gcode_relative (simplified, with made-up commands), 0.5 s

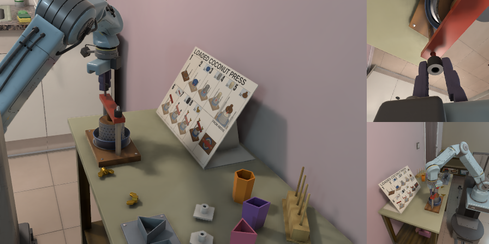R 407 -407 184, 0 0 -100, -72 70 0, 21. Camera -684 -166 612, 81 -39 -44, -39 -92 8

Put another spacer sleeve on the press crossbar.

G91 G1 X0.0 Y0.2 Z-19.4 A0.0 B0.0 C0.0 S34.4
